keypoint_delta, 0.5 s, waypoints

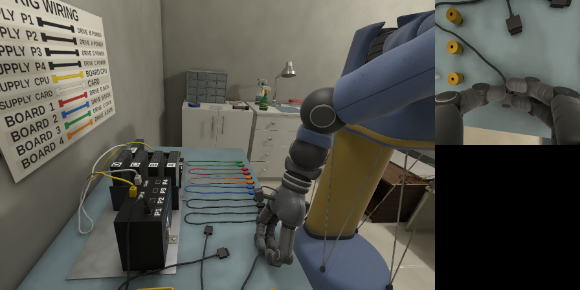R 149 422 321, -24 94 -23, -3 23 97, 3, tips 0 -14 158, 15 7 159, -15 17 158. Base. Camera 1231, 3 41 91, 100 -7 0

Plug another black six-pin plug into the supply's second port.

R501506499499492478498503517t500490500i500515501m500506502 B500500500
